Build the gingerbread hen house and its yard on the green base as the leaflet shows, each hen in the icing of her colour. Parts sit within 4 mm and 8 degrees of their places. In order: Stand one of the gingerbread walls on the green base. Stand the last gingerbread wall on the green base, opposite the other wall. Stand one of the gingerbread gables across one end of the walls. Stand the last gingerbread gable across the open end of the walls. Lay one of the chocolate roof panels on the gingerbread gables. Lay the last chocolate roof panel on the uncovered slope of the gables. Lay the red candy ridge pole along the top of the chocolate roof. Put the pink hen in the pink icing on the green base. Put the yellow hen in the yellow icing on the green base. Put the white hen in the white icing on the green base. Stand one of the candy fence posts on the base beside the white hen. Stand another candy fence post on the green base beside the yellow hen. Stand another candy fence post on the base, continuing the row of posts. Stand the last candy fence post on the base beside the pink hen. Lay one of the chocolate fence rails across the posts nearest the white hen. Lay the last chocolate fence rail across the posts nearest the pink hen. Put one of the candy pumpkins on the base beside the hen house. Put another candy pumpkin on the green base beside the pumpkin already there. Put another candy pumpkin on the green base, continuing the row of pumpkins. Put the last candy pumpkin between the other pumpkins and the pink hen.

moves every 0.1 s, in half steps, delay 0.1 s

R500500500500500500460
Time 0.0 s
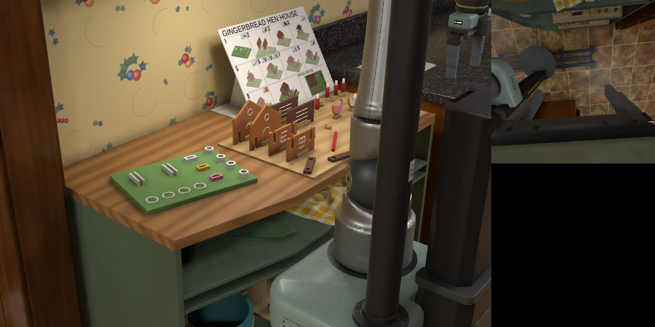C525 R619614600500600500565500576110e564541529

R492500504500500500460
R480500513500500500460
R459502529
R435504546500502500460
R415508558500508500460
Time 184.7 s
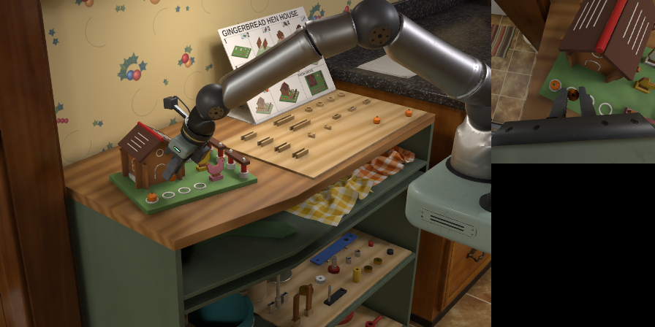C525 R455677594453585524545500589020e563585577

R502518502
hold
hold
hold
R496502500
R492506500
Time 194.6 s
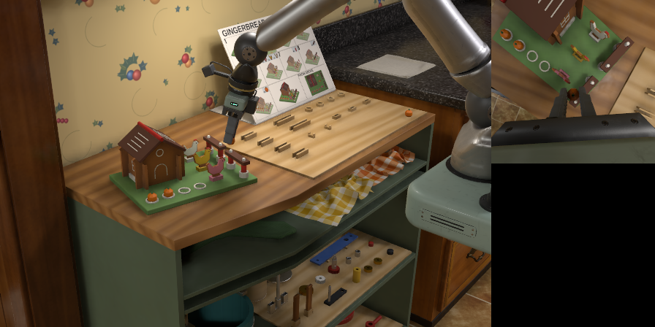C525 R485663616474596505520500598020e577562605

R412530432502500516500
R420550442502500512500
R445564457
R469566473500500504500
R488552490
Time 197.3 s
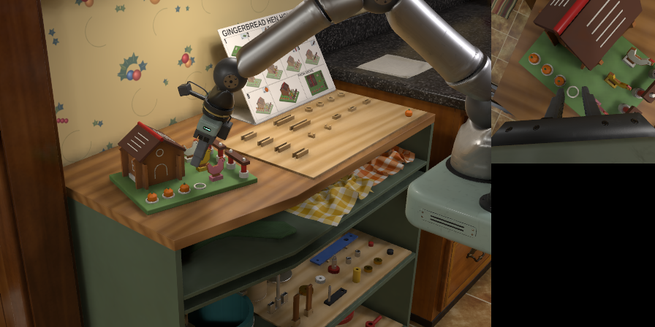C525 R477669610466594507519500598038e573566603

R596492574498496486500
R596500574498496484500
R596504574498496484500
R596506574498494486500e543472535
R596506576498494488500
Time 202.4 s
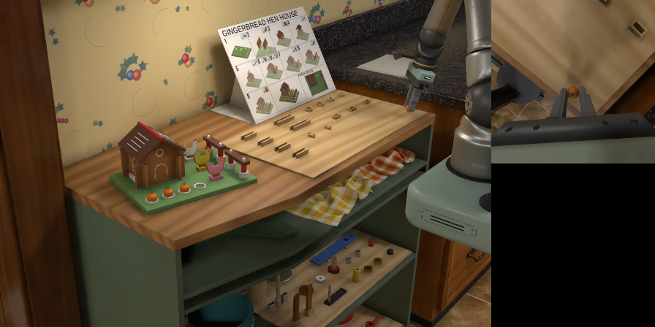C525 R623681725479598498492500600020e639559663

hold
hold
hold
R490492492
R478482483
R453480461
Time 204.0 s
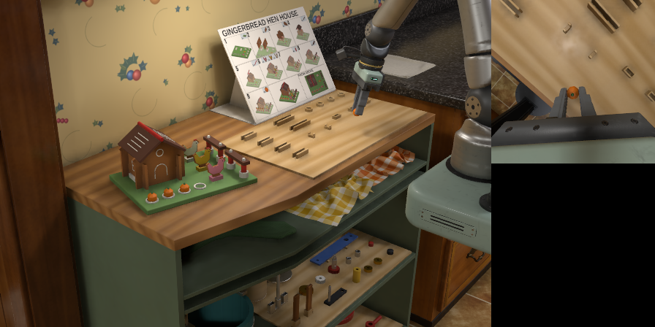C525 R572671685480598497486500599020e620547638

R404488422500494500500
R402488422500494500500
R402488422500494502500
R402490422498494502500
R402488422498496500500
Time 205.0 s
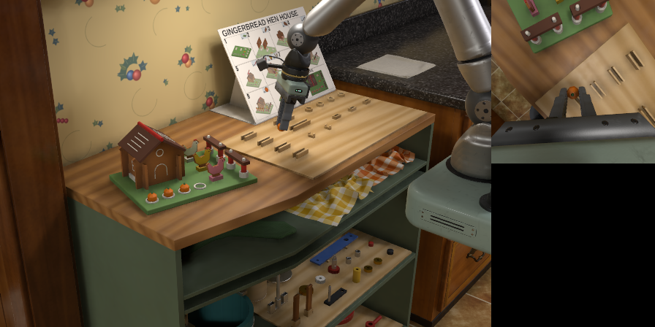C525 R518665642480598495475500597020e596552626

R404488422500496502500e441528470
R404488422500494502500e443532471
R402488422500494502500
R402492422500496500500
R404500424500496500500
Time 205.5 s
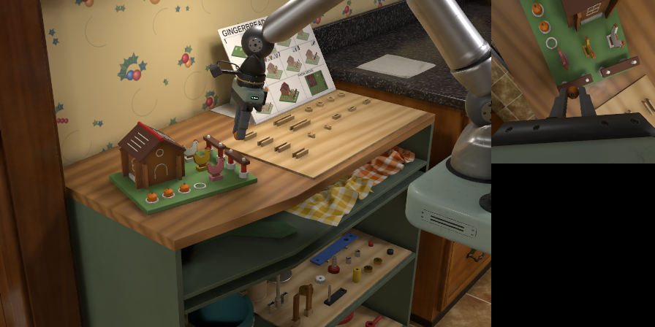C525 R490662620480598494470500596020e579562617

R412530434498496502500
R427562446
R455578463
R479578481
R494558494
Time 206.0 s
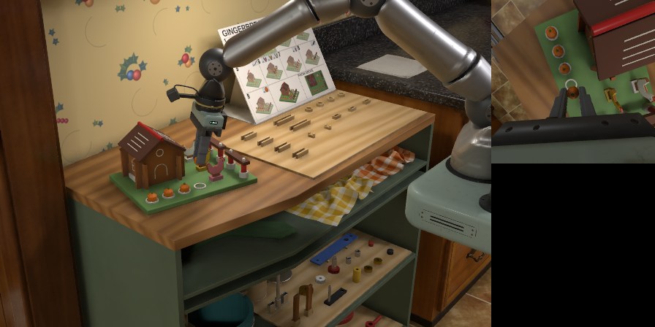C525 R471675605480598493468500595020e563578612

R500536500
R502516500
hold
R500500502
hold
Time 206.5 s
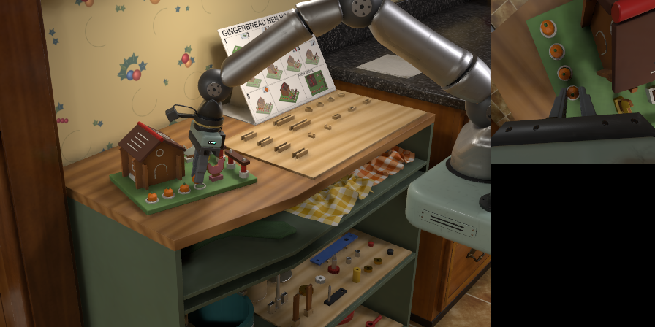C525 R471682605480598493468500595020e562580612

hold
hold
R502502500
R504504500
R508508500
R510510500
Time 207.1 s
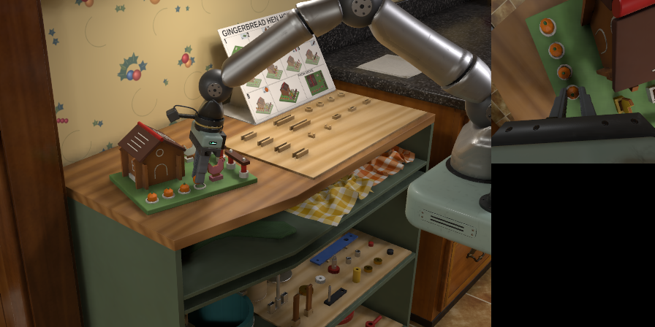C525 R472683605480598493469500595020e562580612

R506510500
R500508500
R500508500
R500504500502500500510
hold
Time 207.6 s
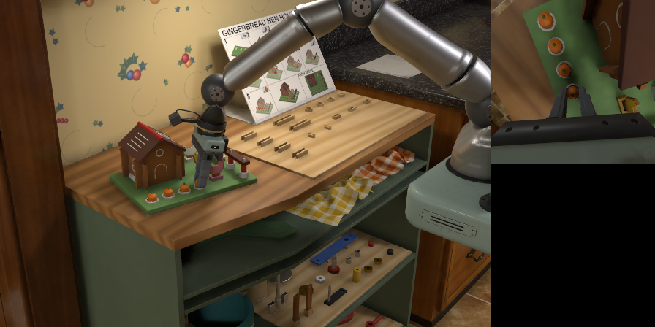C525 R473685605480598493469500595030e562580612

hold
hold
hold
R500490500
R500476500
R500452500
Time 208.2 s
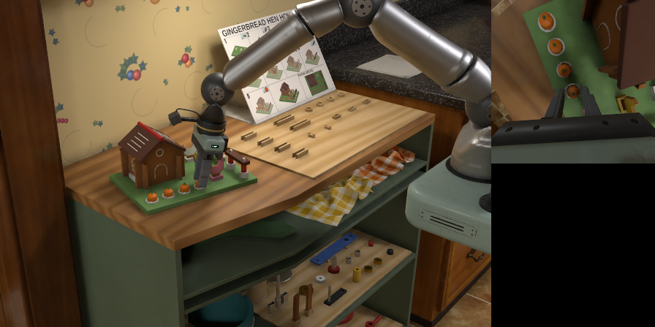C525 R473682605480598494469500595030e563579612

R500432500
R500420500
R500416500
R500424500
R500438500
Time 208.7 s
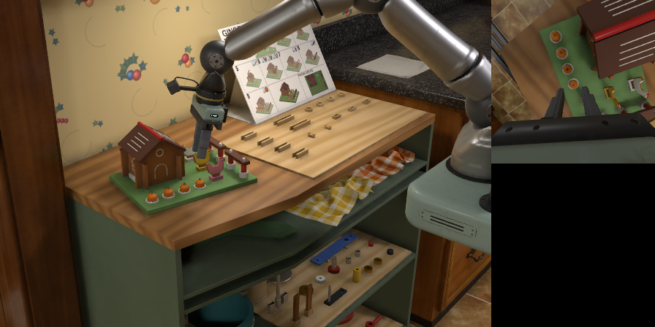C525 R473662605479598494469499595030e569571611

R500458500
R500474500
R500488500
hold
hold
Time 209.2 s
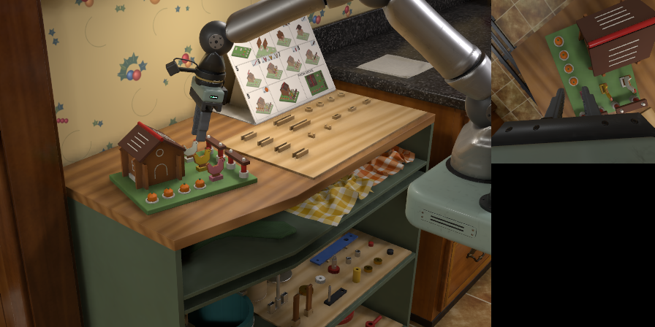C525 R473655605480598494469500595030e571569611

hold
hold
hold
hold
hold
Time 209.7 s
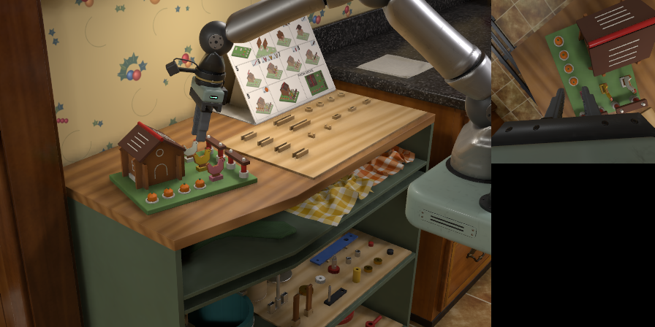C525 R473655605480598494469500595030e571569611

hold
hold
hold
hold
hold
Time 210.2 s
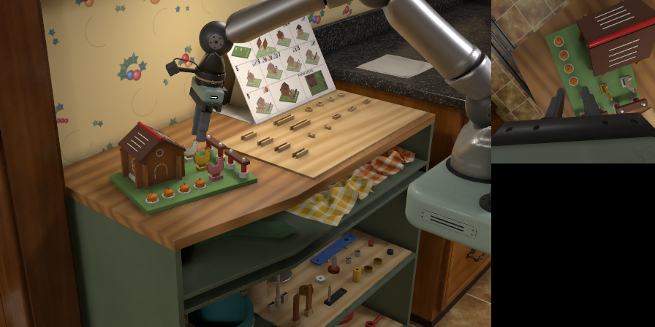C525 R473655605480598494469500595030e571569611

done
